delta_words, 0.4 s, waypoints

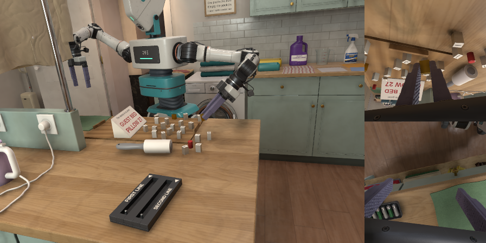R -626 259 1512, 0 100 0, 79 0 -62, 128. L 69 350 1033, -70 71 -2, 14 11 -98, 19. Base. Camera 433, -3 34 94, 100 8 0

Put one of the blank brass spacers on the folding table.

R right 0 tipaway 0 L right 34 down 42 near 14 tipnear 7 cw 3 tipleft 10 close 19 B500500500
